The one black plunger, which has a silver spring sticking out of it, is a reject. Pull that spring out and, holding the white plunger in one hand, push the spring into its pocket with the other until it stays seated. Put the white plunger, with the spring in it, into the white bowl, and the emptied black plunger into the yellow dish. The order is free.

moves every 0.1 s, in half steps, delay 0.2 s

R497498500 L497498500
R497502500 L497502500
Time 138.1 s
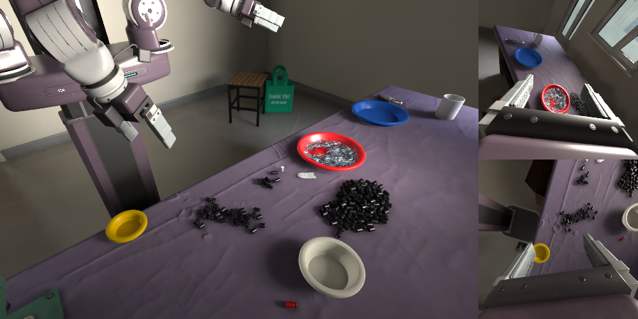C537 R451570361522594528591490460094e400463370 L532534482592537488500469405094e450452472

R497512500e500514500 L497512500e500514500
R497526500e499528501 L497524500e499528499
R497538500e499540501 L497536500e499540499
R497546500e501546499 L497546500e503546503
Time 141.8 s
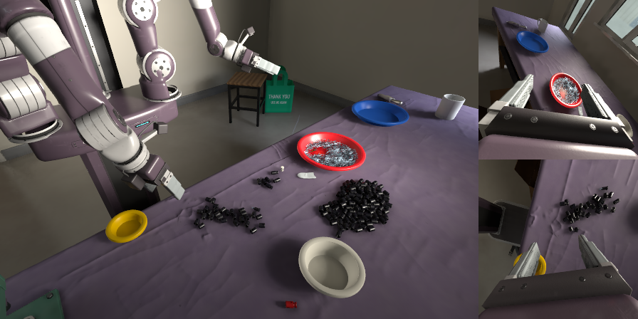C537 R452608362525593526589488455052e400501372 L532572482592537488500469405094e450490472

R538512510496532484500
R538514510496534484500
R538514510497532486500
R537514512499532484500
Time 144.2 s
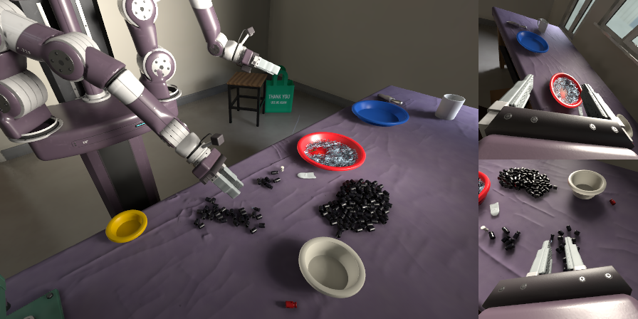C537 R498622373571563468470486406028e408538397 L532572482592537488500469405094e450490472

R524524510511524486500
R516516507509516489500
R507508504504510493500
hold
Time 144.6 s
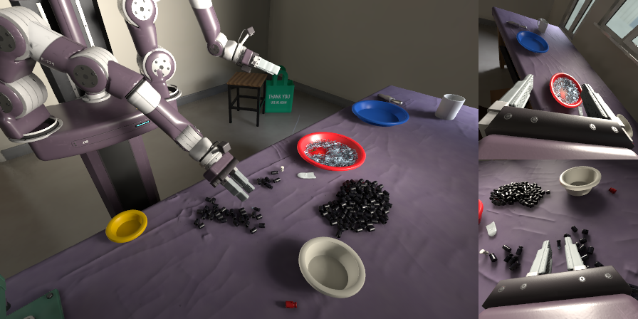C537 R503627375571558460453497412028e413544399 L532572482592537488500469405094e450490472

R500500500
hold
hold
hold
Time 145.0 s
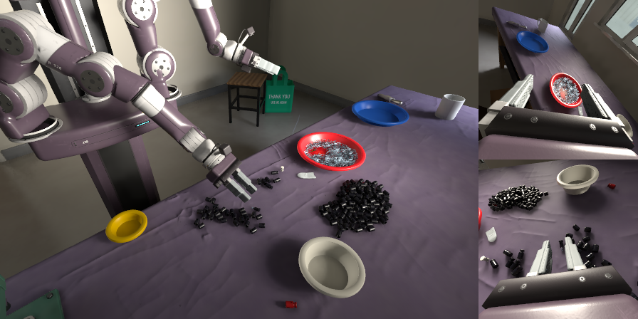C537 R505628376571557458449500414028e414547400 L532572482592537488500469405094e450490472

hold
hold
R496498499
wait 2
R497498500500500500484
R499500499
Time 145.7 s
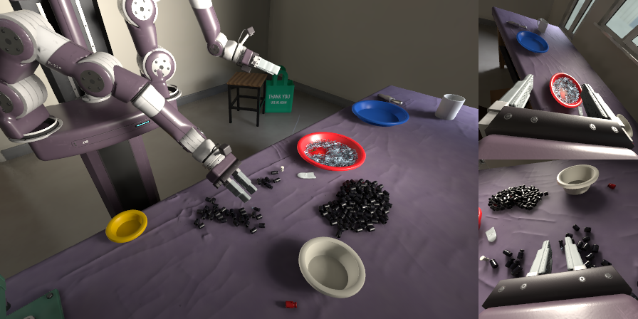C537 R505628376571557458449500414028e414547400 L532572482592537488500469405094e450490472

R500504497
R503506494
R503508494
R503508494
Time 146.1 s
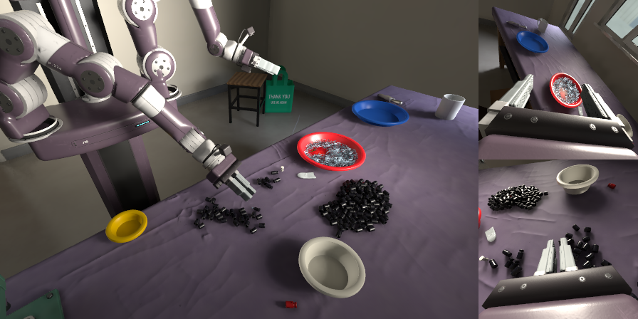C537 R505629375571557458449500414012e414548400 L532572482592537488500469405094e450490472

R500508494501502499500
R500508494
R501506496
R501508496
